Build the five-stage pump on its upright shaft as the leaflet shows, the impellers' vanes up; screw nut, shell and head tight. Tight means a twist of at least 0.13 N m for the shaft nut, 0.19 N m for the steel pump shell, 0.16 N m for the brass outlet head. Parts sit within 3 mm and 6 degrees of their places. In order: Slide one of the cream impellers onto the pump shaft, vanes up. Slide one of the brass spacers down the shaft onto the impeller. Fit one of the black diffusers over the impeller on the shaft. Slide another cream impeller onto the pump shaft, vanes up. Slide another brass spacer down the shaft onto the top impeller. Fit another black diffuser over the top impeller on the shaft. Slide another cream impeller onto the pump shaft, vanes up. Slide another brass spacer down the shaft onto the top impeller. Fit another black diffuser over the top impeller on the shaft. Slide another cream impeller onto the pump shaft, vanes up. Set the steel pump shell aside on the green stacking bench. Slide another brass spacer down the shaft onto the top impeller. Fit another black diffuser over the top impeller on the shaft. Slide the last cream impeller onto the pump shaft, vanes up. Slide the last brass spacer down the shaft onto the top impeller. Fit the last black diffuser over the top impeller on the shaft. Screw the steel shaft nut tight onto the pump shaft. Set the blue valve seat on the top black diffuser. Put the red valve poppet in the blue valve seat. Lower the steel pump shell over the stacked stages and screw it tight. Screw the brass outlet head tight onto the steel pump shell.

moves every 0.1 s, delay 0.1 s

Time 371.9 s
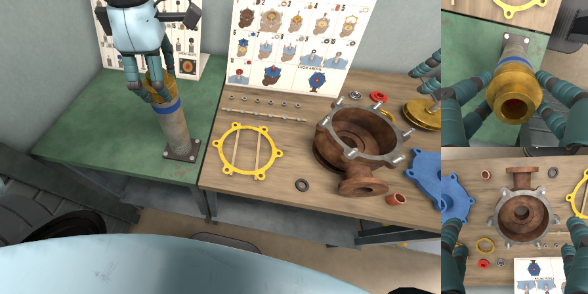C558 R592539302500600500402500521112t519434631i519566631m481566631r481434631e620519240 L471554320500600499493500400044t519530631i519469631m481470631r481529631e401513292

L500499499501567500500e500509507
L500499499500568500500
L500499499500569500500e500507506
L500499499500569500500
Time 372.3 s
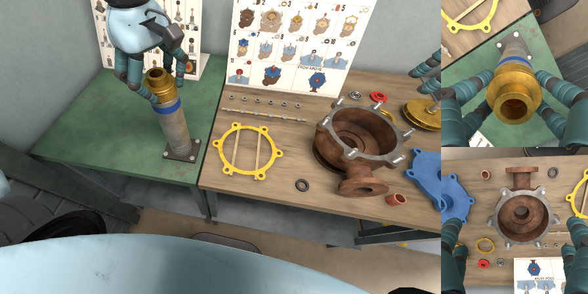C558 R592539302500600500402500521112t519434631i519566631m481566631r481434631e620519240 L471554320500600500426500433044t519529631i519469631m481470631r481529631e401515294

L500499499500569500500
L500499499500569500500e501507505
L500499498500569500500
L500499498500569500500
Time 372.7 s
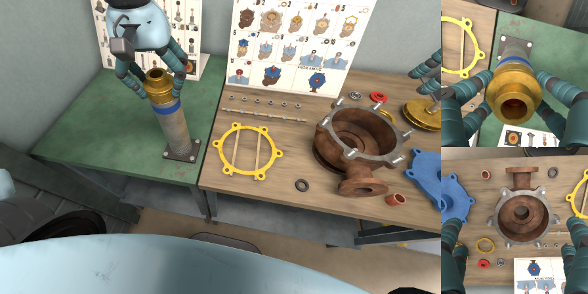C558 R592539302500600500402500521112t519434631i519566631m481566631r481434631e620519240 L471554320500600500400500507044t519529631i519469631m481470631r481529631e401518296

L500499498500569499500
L500499498500569499500e501508505
L500499498500569500500
L500499498501570500500
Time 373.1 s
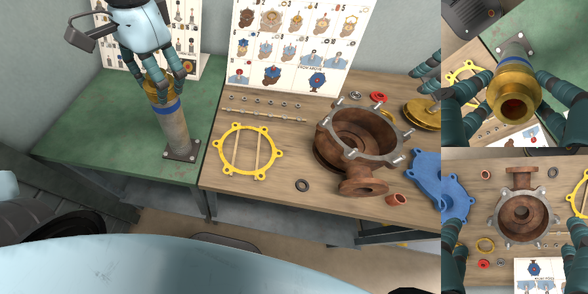C558 R592539302500600500402500521112t519434631i519566631m481566631r481434631e620519240 L471554320500600500435500576044t519529631i519470631m481470631r481529631e402521297

L500499498500570500500e501507505
L499499498500568500500
L499499498500564500500
L499499498500558500500e501505503
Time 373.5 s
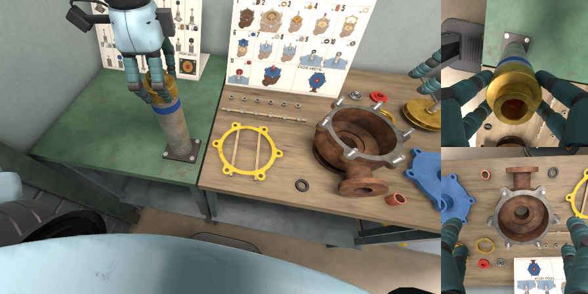C558 R592539302500600500402500521112t519434631i519566631m481566631r481434631e620519240 L471554320500600500510500600044t519530631i519470631m481470631r481529631e402524299

L499499498500549500500
L499499498500541500500
L499499498500531500500
L499499498500524500500
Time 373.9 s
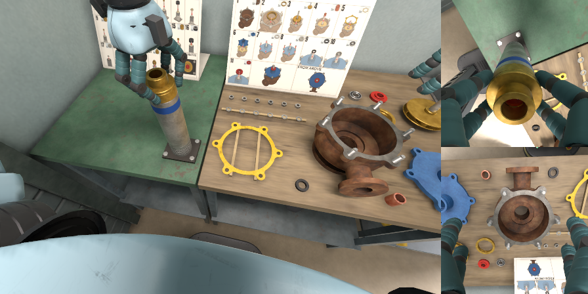C558 R592539302500600500402500521112t519434631i519566631m481566631r481434631e620519240 L471554320500600500562500579044t519529631i519470631m481470631r481529631e402525300

L499499499500517500500
L499499499500513500500
hold
hold
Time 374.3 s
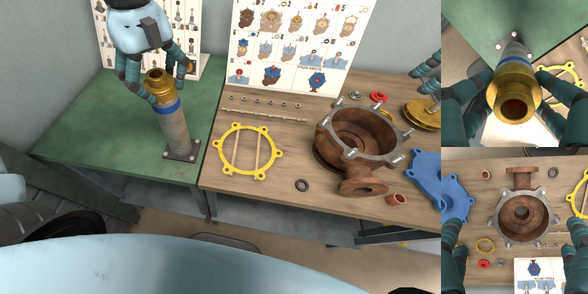C558 R592539302500600500402500521112t519434631i519566631m481566631r481434631e620519240 L471554320500600500576500565044t519529631i519469631m481470631r481529631e402527301

hold
L499499499500501500500
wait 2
Lt500493499i500511498m500510498r500490498
L499498499t500501500i500499500m500501500r500499500
L499497499t500502500i500498500m500498500r500502500
L499495499t500504500i500496500m500496500r500504500
L499488499t500510500i500490500m500490500r500511500
